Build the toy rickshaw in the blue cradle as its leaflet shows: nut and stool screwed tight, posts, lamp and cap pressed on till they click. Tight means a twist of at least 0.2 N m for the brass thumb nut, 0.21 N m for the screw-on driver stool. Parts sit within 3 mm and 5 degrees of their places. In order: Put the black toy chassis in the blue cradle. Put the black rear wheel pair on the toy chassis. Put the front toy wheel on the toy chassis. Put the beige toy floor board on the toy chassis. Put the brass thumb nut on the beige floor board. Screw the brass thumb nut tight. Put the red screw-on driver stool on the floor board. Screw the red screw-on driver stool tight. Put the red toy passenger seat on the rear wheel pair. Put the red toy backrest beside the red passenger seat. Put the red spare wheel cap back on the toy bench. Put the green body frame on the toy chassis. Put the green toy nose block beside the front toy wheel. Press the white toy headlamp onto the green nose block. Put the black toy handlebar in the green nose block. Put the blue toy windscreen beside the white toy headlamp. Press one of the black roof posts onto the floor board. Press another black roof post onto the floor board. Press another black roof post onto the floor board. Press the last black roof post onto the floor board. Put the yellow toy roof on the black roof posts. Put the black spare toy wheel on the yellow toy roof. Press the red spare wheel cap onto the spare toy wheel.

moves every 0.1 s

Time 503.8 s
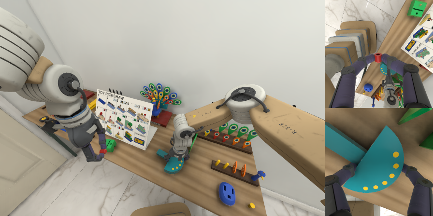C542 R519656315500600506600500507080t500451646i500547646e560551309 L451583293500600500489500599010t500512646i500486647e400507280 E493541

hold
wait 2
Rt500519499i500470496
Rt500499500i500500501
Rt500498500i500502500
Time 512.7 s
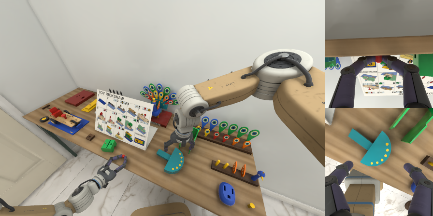C542 R519624315500600506600500507104t500439646i500560647e566529309 L442661323538538585409500541011t500514646i500486647e384592252 E493541

hold
hold
hold
Lt500502500i500498500
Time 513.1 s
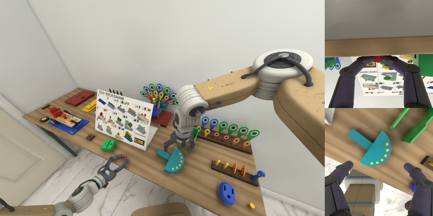C542 R519624315500600506600500507104t500439646i500560647e566529309 L442661323538538585409500541014t500515646i500484647e384592252 E493541

hold
Lt500502500
hold
Lt500504500i500496500
Lt500504500
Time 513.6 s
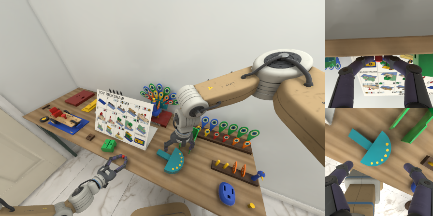C542 R519624315500600506600500507104t500439646i500560647e566529309 L442661323538538585409500541019t500518646i500482647e384592252 E493541

hold
Li500499500
Lt500503500i500497500
Lt500503500i500497500
hold
